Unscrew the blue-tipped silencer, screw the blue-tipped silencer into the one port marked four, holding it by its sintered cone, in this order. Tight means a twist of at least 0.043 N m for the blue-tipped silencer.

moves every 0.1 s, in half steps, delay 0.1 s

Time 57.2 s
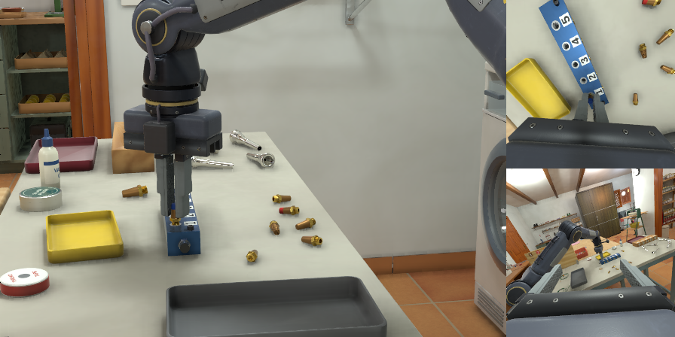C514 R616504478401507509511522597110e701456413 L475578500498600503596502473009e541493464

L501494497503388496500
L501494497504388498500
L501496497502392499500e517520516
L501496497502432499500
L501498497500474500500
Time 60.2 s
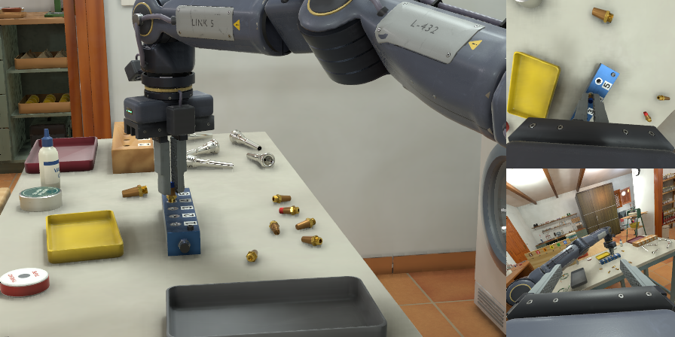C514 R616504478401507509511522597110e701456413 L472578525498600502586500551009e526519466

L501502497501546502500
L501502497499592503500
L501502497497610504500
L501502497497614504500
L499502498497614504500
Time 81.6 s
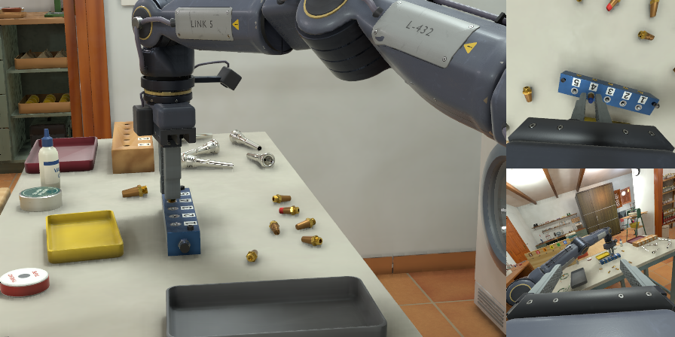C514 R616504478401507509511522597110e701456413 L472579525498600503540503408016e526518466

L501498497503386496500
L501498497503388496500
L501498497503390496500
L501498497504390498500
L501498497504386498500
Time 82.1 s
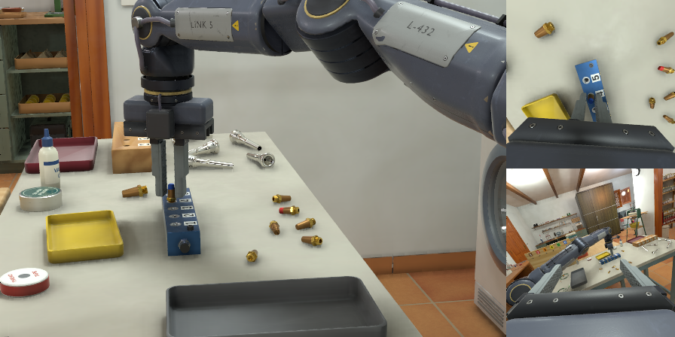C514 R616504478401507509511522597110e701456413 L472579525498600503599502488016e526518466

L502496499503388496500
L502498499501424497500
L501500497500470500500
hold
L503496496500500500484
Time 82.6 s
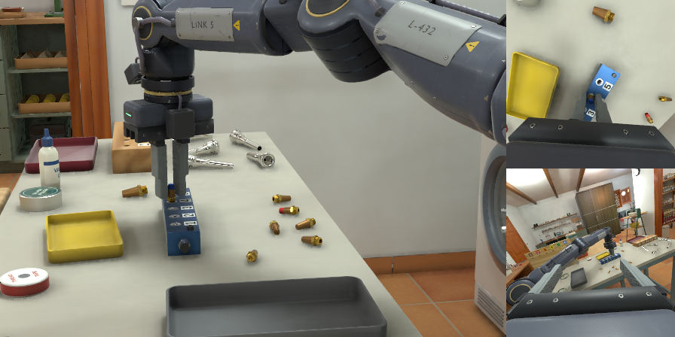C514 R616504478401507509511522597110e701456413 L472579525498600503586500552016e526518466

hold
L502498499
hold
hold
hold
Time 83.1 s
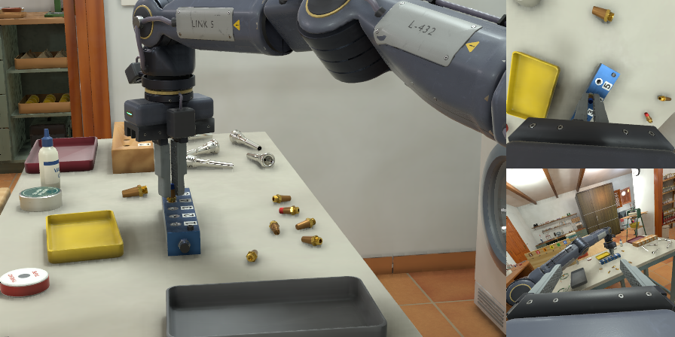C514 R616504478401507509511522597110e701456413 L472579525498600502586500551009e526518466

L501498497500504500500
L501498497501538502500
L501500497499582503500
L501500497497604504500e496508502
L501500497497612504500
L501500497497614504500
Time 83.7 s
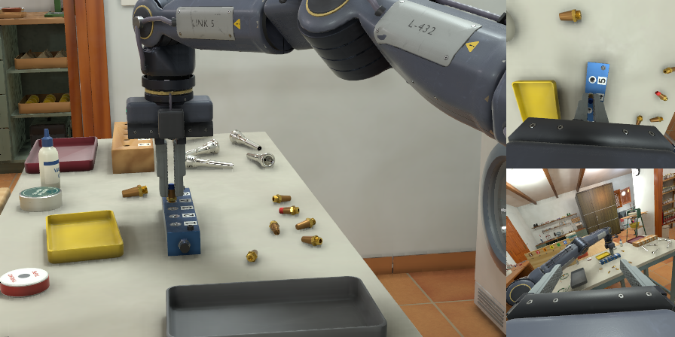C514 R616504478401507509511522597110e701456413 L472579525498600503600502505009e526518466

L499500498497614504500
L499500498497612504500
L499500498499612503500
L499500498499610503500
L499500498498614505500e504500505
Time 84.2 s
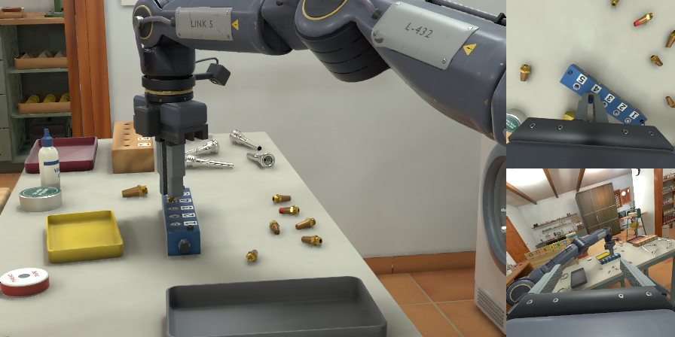C514 R616504478401507509511522597110e701456413 L472579525498600502554503416009e525518465

L499500498498610505500
L499500498497612504500
L499500498499612503500
L499500498499612503500
L499500498498612505500
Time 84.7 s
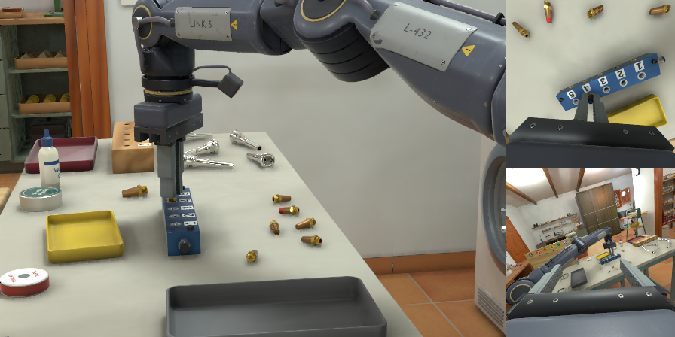C514 R616504478401507509511522597110e701456413 L472579525499600503454502411009e525517465

L499500498498614505500
L499500498498610505500
L499500498497612504500e499510503
L500500500497614504500
L500500500497614504500
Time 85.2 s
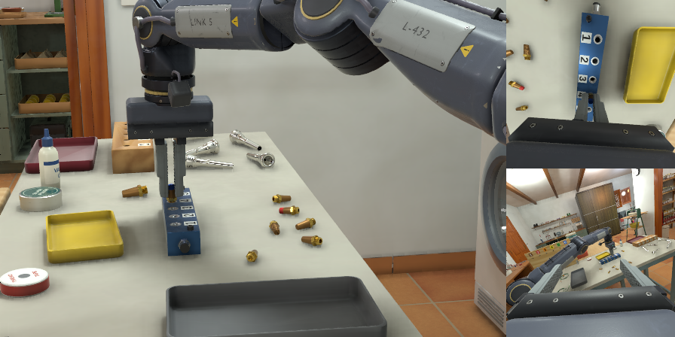C514 R616504478401507509511522597110e701456413 L472579525498600503400499494009e525517465

L500500500500610504500
L500500500500612504500
L500500500498612505500
L499500498497614504500
L499500498499614503500
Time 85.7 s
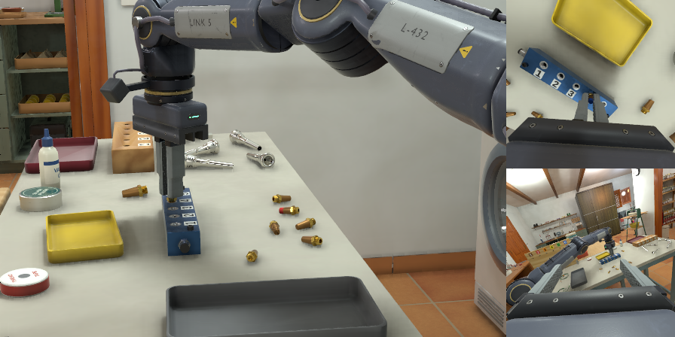C514 R616504478401507509511522597110e701456413 L472579525498600502445497583009e525517465

L499500498499614503500
L501500497498614505500
L501500497498610505500
L502500499499576503500
L501500497500532500500
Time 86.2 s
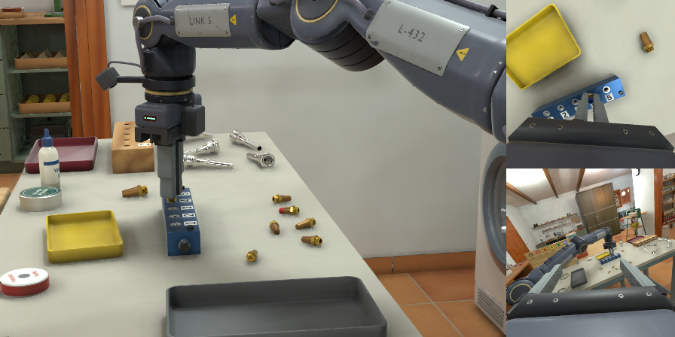C514 R616504478401507509511522597110e701456413 L472579525498600503544499590009e524515464

hold
hold
L501500497500500500510
L501500497500500500507
hold
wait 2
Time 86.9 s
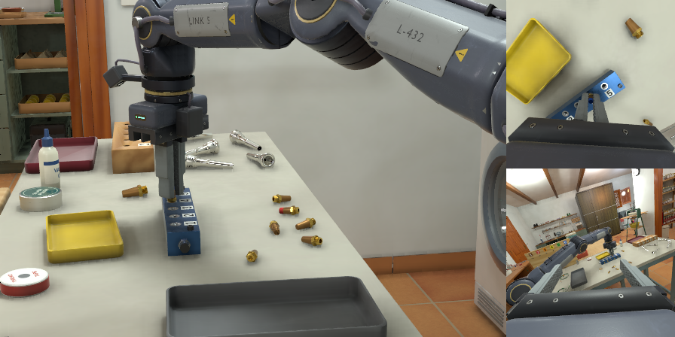C514 R616504478401507509511522597110e701456413 L472579525498600503557499582009e524515464

L502498499
L502498499500496500500
L502498499500462500500
L501498497501418497500
L501496497503392496500e504508505
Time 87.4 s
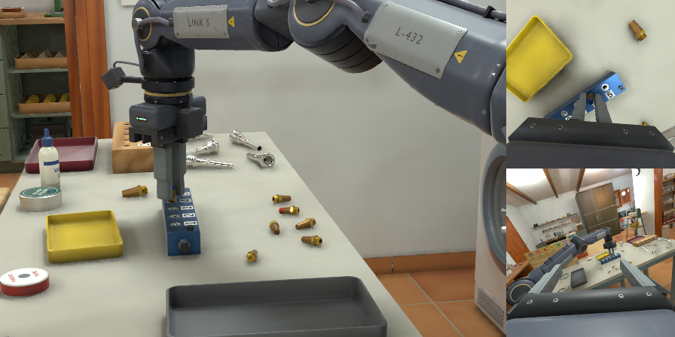C514 R616504478401507509511522597110e701456413 L472580525498600503547499588016e524516464

L501498497503386496500
L504498498504388498500
L504498498503388496500
L502496499503386496500
L500500496501386497500
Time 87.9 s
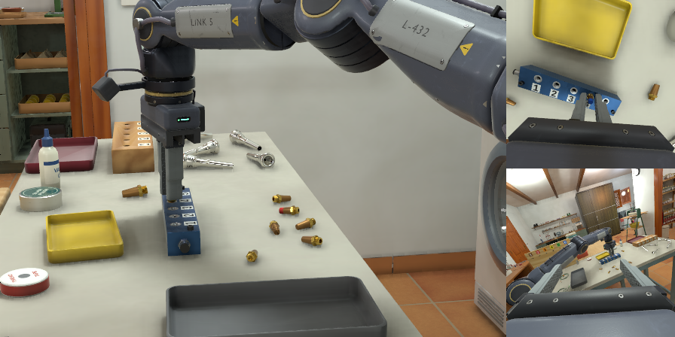C514 R616504478401507509511522597110e701456413 L472579525498600503450496587016e525516465

L501498497501388497500
L504498498503386496500
L501498497503390496500
L501498497503390496500
L501500497503388496500
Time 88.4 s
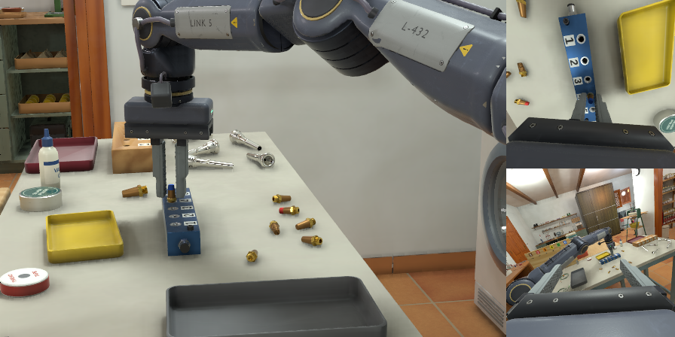C514 R616504478401507509511522597110e701456413 L472579525498600503400498499016e525517465

L502498499503388496500
L501496497501390497500e504510503
Re499502503 L503498496501388497500
L504498498504386498500
L501498497504386498500
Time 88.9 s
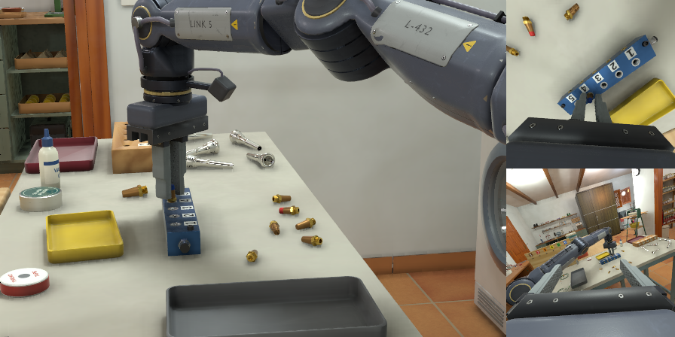C514 R616504478401507509511522597110e701455413 L472579525498600502449501414016e526518466

L501496497503386496500
L501500497503390496500
L501498497503390496500
L502496499503388496500
L501498497503386496500
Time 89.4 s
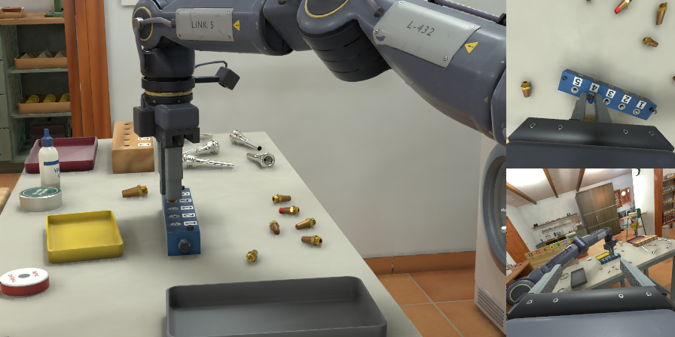C514 R616504478401507509511522597110e701456413 L472580525498600502539503408016e526518466

L501500497504388498500
L502498499504386498500
L501496497503388496500
L501498497503390496500
L501498497501392497500
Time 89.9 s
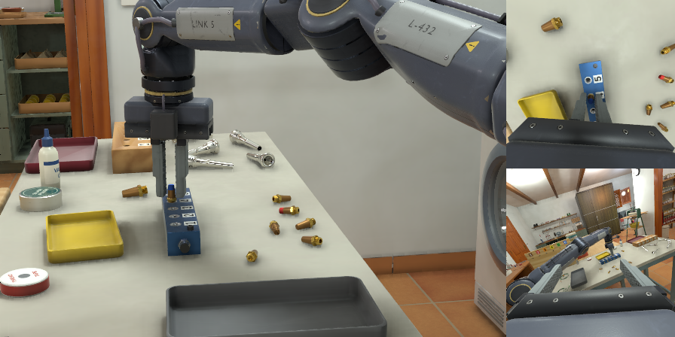C514 R616504478401507509511522597110e701456413 L472579525498600503600502500016e526518466

L502498499502424499500
L501498497500468500500
L503498496500494500500
L501498497500500500484
hold
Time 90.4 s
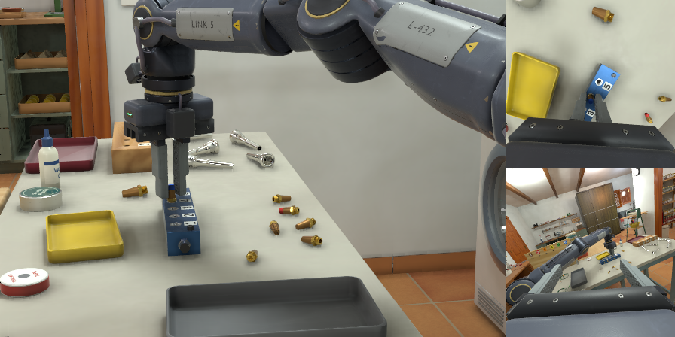C514 R616504478401507509511522597110e701456413 L472579525498600502586501551016e526518466

hold
hold
hold
hold
L501498497500502500500
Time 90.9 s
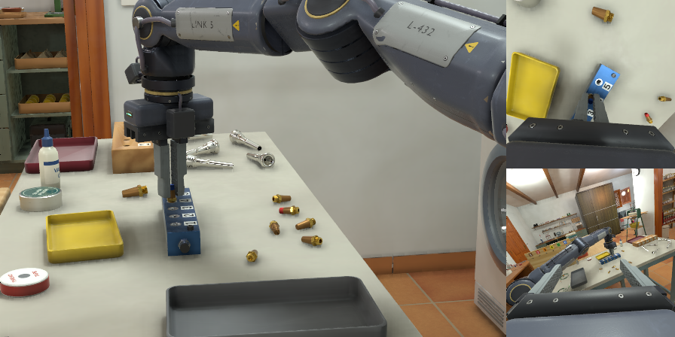C514 R616504478401507509511522597110e701456413 L472579525498600503586500551009e526518466

L501500497500538500500e503508501
L501500497499582503500
L501500497497606504500
L500500496497610504500
L500500496497612504500
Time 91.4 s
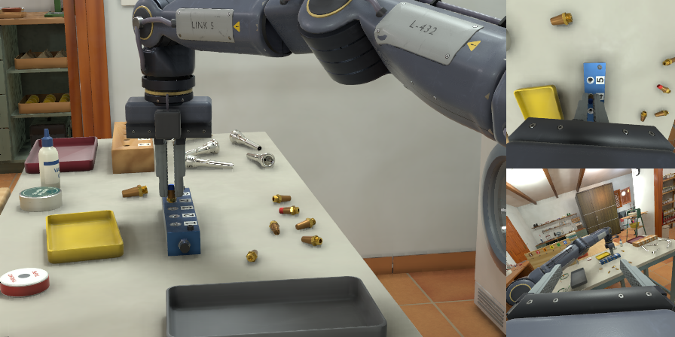C514 R616504478401507509511522597110e701456413 L472579526498600503600502494009e526519466

L500500496497614504500
L498500496497614504500
L498500496499610503500
L498500496500610504500
L498500496498610505500
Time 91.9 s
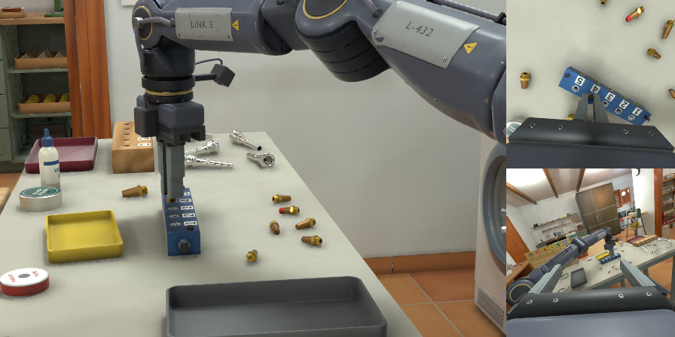C514 R616504478401507509511522597110e701456413 L472579525499600503544503410009e525518466

L497500499498610505500
L497500499497612504500e497512499
L497500499498614505500
L497500499498614505500
L497500499498610505500
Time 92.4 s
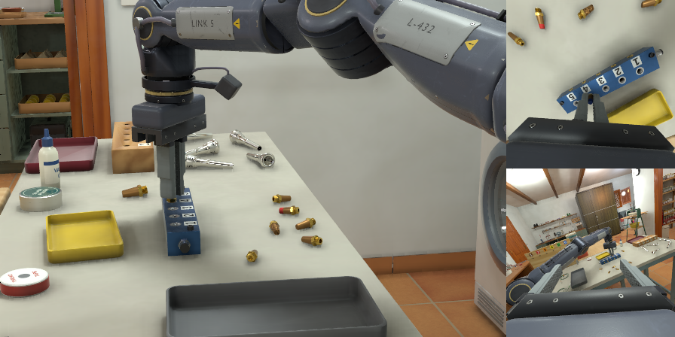C514 R616504478401507509511522597110e701455413 L472579525498600503445501416009e526517466

L497500499499614503500
L498500501499614503500
L498500501498612505500
L500500500498612505500
L500500500500612504500
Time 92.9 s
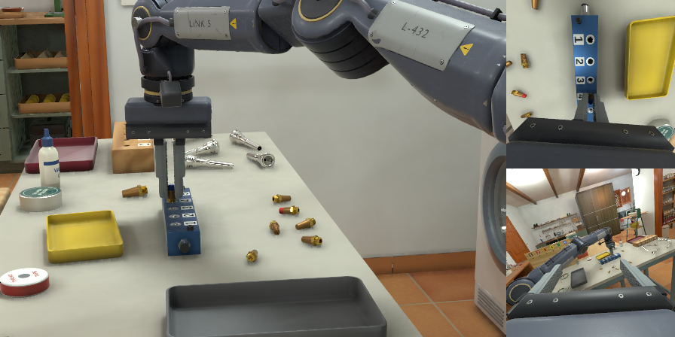C514 R616504478401507509511522597110e701455413 L472579525498600502400498506009e525517465

L500500500499612503500
L500500500500614504500e502506504
L500500500500614504500
L502500499498610505500
L502500499497610504500
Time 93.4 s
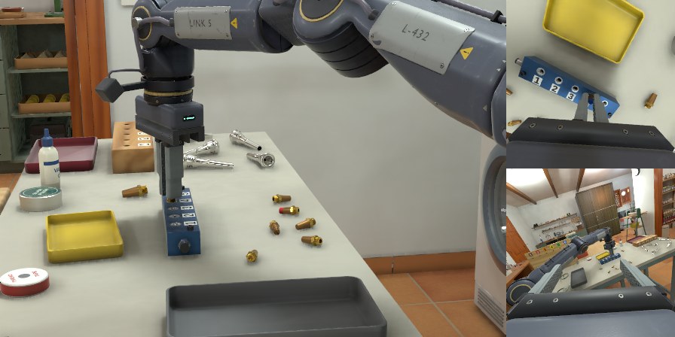C514 R616504478401507509511522597110e701457413 L472579525498600503455497589009e525517465

L502500499497612504500
L502500499499614503500
L502500499499612503500
L502500499498576501500
L501500497498530501500
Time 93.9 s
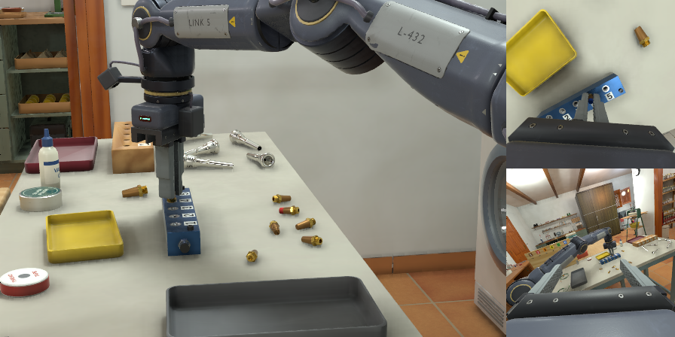C514 R616504478401507509511522597110e701456413 L472579525498600503551498586009e524516464

L501500497500506500500
hold
L501500497500500500510
L501500497500500500507
hold
hold
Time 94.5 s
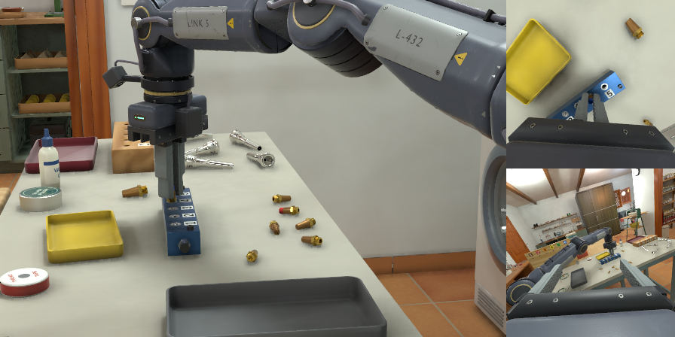C514 R616504478401507509511522597110e701456413 L472579525498600503557499582009e524517464

hold
hold
L504498498501496502500
L504498498500462500500
L502496499501418497500
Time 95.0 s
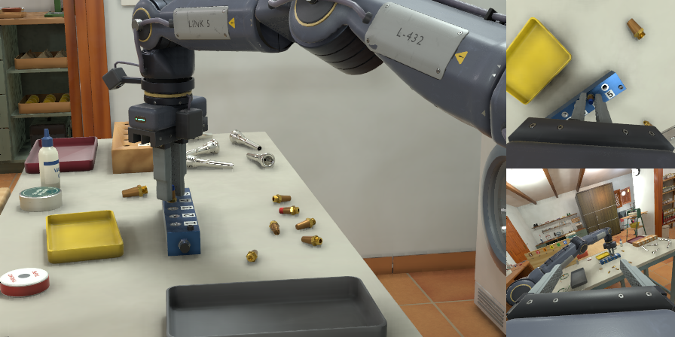C514 R616504478401507509511522597110e702456413 L472580525498600503553499585016e524516464

L501498497503394496500
L501498497504388498500
L503498496503388496500
L503498496503386496500
L501498497501386497500e504510505
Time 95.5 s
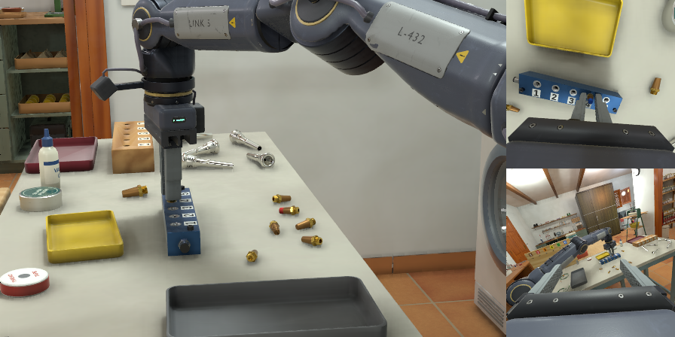C514 R616504478401507509511522597110e702456413 L472580525498600503460497591016e524516464

L502496499501386497500
L502498499503388496500
L501500497503388496500
L503498496503388496500
L503498496503386496500
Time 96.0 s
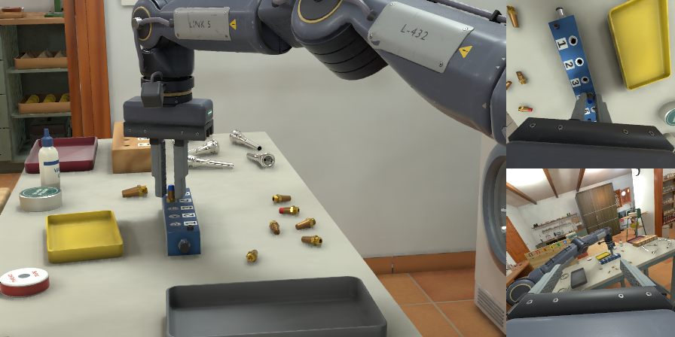C514 R616504478401507509511522597110e701456413 L472580525498600503401498510016e525517465

L502496499504388498500
L501498497501386497500
L501500497503388496500
L501500497503388496500
L502496499503386496500e504510503
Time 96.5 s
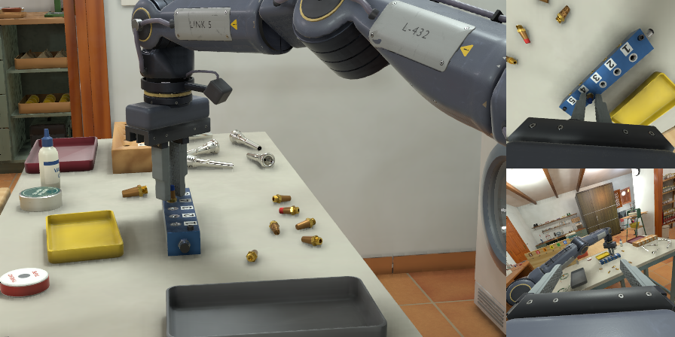C514 R616504478401507509511522597110e701456413 L472580525498600503441501420016e525517465

L501498497503386496500
L504498498503390496500
L501498497503390496500
L501498497501388497500
L501498497501386497500
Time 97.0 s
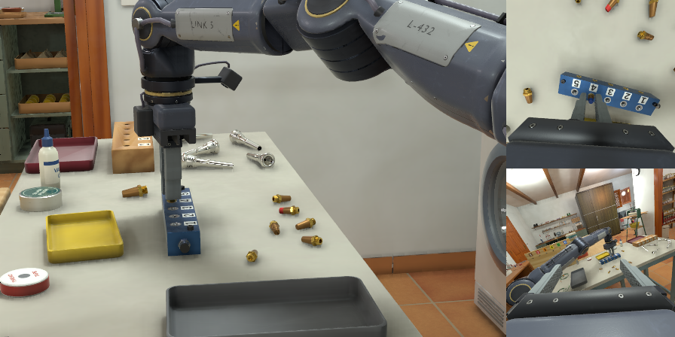C514 R616504478401507509511522597110e701456413 L472580525498600503540503408016e526518466

L501498497504388498500
L501498497504386498500
L502498499503386496500
L501498497503388496500
L501498497503388496500
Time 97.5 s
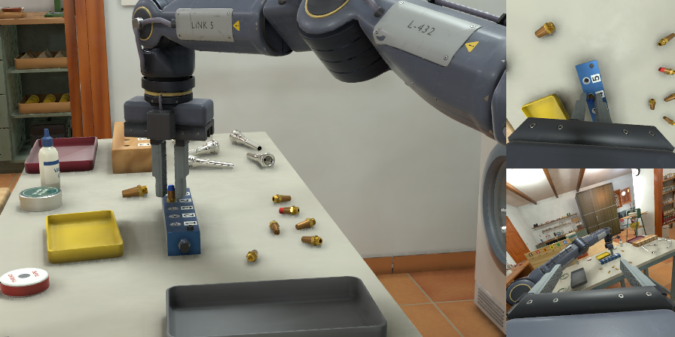C514 R616504478401507509511522597110e701456413 L472580525498600503599502489016e526518466

L502496499503390496500
L501498497502424499500e504508505
L501500497500468500500
L504498498
L501498497500500500484
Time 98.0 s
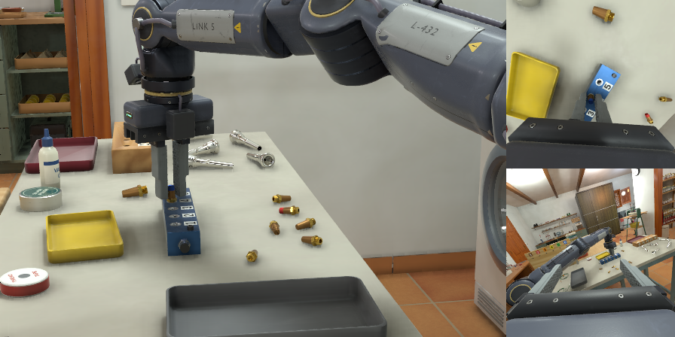C514 R616504478401507509511522597110e701456413 L472580525498600503586500551016e526519466

hold
hold
hold
L501498497500504500500
L501498497501538502500
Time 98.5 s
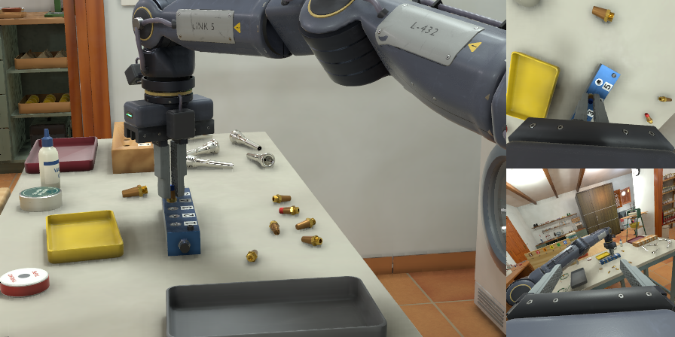C514 R616504478401507509511522597110e701456413 L472579525498600503586500551009e526519466

L501498497499582503500
L501498497497606504500
L501500497497612504500
L501500497497612504500
L500500496497612504500
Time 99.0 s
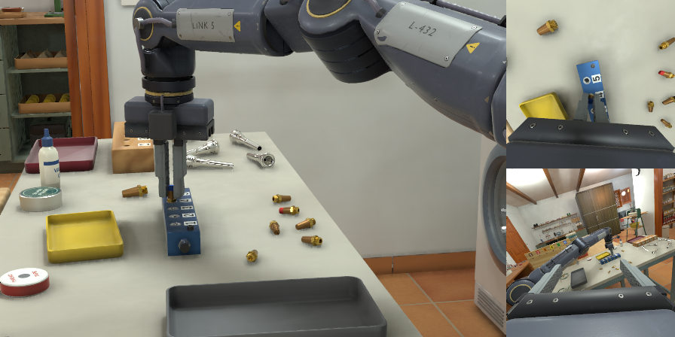C514 R616504478401507509511522597110e701456413 L472579525498600503596503473009e526518466

L498500496497614504500
L498500496497612504500
L498500496497610504500
L499500498499612503500
L499500498499614503500e505504502
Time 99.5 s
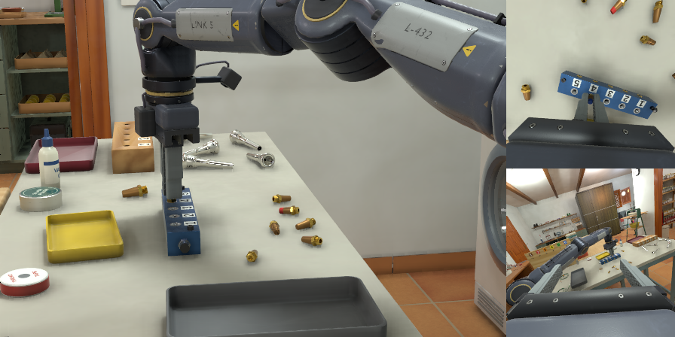C514 R616504478401507509511522597110e701456413 L472580525498600502526503403009e525518466

L499500498498614505500
L497500499498612505500
L497500499497612504500
L497500499498612505500
L497500499500612504500
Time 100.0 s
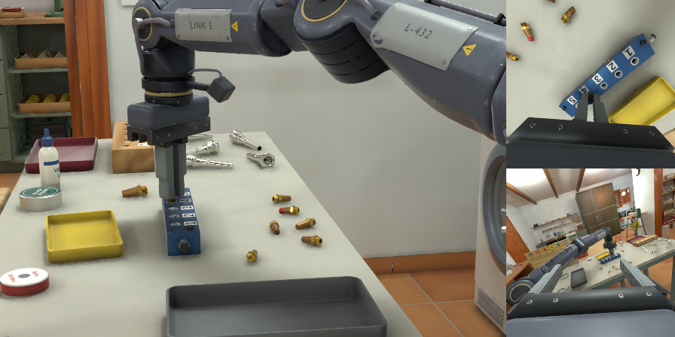C514 R616504478401507509511522597110e701456413 L472580525499600502429501430009e525518465

L500500500500612504500
L500500500497612504500
L500500500497612504500
L500500500499612503500
L500500500500612504500
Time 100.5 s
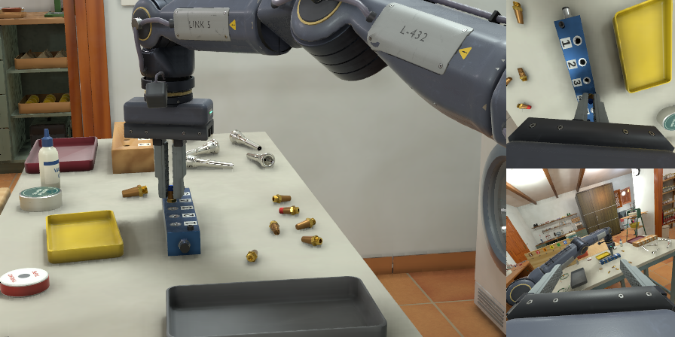C514 R616504478401507509511522597110e701456413 L472580525499600502403498526009e524518465

L500500500500614504500
L500500500498614505500
L500500500497614504500e501508502
L502500499499610503500
L502500499499612503500
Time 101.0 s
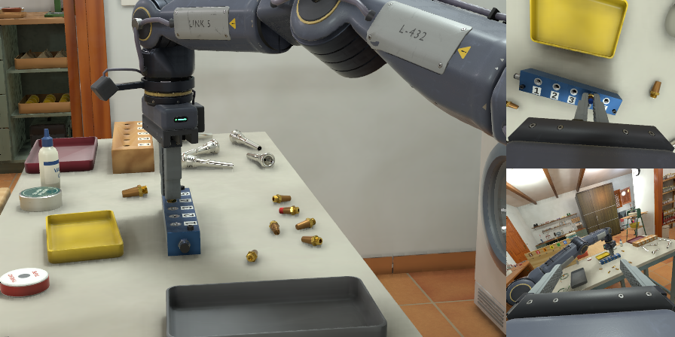C514 R616504478401507509511522597110e701455413 L472580525498600502475497597009e524517465

L502500499497612504500
L502500499497610504500
L501500497499574503500
L501500497501530502500
hold
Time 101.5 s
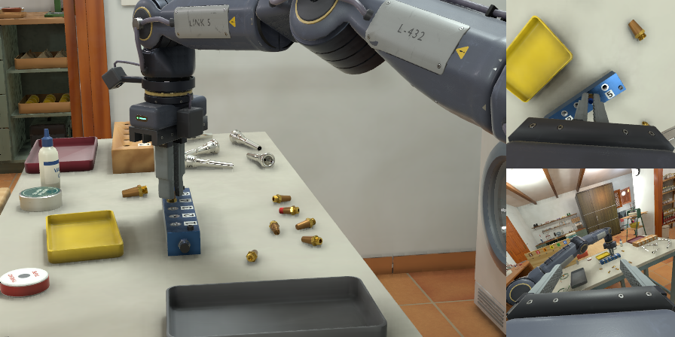C514 R616504478401507509511522597110e701455413 L472580525498600503556499583009e524516465

hold
L501500497499508498500
L501500497500514500500
L501500497500510500500
hold
